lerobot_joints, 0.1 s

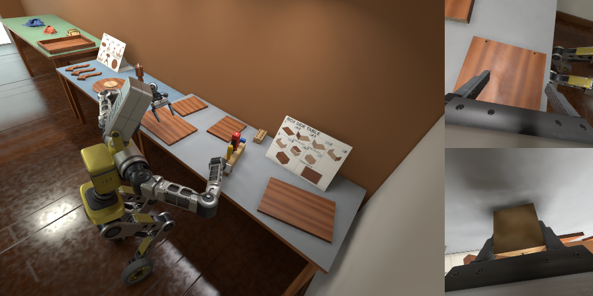R joints 90 59 -99 108 -112 45 -149, 540 -200 777, 57 30 -76, -47 88 0, 70. L joints 100 80 -91 97 -56 81 -61, 423 329 866, 12 -57 -81, -98 -21 0, 110. Torso joints 227. Base. Camera -114 -899 1780, 49 56 -66, 80 -59 9
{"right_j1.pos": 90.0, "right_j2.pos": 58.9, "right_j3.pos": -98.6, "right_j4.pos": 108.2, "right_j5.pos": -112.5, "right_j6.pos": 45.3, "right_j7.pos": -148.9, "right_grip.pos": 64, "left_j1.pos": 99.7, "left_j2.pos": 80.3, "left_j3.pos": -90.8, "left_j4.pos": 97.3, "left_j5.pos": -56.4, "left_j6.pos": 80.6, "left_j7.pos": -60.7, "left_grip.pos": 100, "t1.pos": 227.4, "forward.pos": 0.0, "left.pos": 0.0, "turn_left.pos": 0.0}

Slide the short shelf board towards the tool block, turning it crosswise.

{"right_j1.pos": 90.9, "right_j2.pos": 57.7, "right_j3.pos": -99.9, "right_j4.pos": 112.3, "right_j5.pos": -117.2, "right_j6.pos": 47.0, "right_j7.pos": -141.4, "right_grip.pos": 54, "left_j1.pos": 99.6, "left_j2.pos": 80.3, "left_j3.pos": -90.8, "left_j4.pos": 97.3, "left_j5.pos": -56.4, "left_j6.pos": 80.6, "left_j7.pos": -60.8, "left_grip.pos": 100, "t1.pos": 227.4, "forward.pos": -0.2, "left.pos": 0.0, "turn_left.pos": 0.0}
